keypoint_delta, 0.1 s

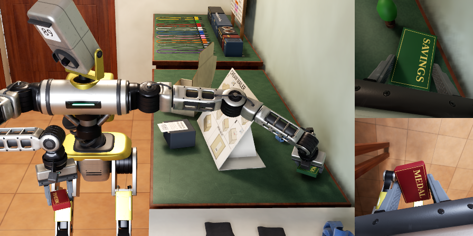R -336 808 1064, 0 100 0, -92 0 -40, 51. L 524 877 1384, 32 78 54, 86 0 -51, 74. Base. Camera 915, 1 44 90, 100 -3 0

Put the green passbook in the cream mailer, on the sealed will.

R500500500492499497507499504 L477468483492503495512501492 B500500500
